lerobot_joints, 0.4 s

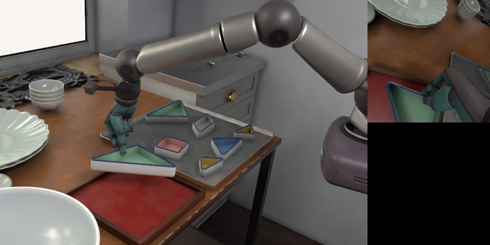R joints -36 62 -28 57 18 58 45, 650 248 916, -36 21 -91, 79 -45 -42, 0, tips 14 37 125, 24 51 126, 6 55 125, -10 43 56, -22 42 51. Torso joints 712. Base. Camera 166 1031 1435, 33 -84 -42, -91 -40 8
{"j1.pos": -36.2, "j2.pos": 62.0, "j3.pos": -28.3, "j4.pos": 56.9, "j5.pos": 18.0, "j6.pos": 57.6, "j7.pos": 44.9, "grip.pos": 0, "thumb_x.pos": 13.6, "thumb_y.pos": 37.3, "thumb_z.pos": 125.3, "index_x.pos": 23.8, "index_y.pos": 50.5, "index_z.pos": 125.7, "middle_x.pos": 6.5, "middle_y.pos": 54.7, "middle_z.pos": 124.9, "ring_x.pos": -9.8, "ring_y.pos": 42.9, "ring_z.pos": 55.9, "little_x.pos": -21.8, "little_y.pos": 41.9, "little_z.pos": 50.8, "t1.pos": 711.9, "forward.pos": 0.0, "left.pos": 0.0, "turn_left.pos": 0.0}

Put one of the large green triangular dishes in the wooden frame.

{"j1.pos": -45.4, "j2.pos": 65.1, "j3.pos": -33.4, "j4.pos": 53.5, "j5.pos": 20.6, "j6.pos": 64.7, "j7.pos": 72.2, "grip.pos": 0, "thumb_x.pos": 18.2, "thumb_y.pos": 57.3, "thumb_z.pos": 118.3, "index_x.pos": 21.7, "index_y.pos": 45.0, "index_z.pos": 123.2, "middle_x.pos": 5.5, "middle_y.pos": 48.8, "middle_z.pos": 122.5, "ring_x.pos": -9.9, "ring_y.pos": 43.1, "ring_z.pos": 55.9, "little_x.pos": -21.1, "little_y.pos": 41.1, "little_z.pos": 51.4, "t1.pos": 712.2, "forward.pos": 0.0, "left.pos": 0.0, "turn_left.pos": 0.0}
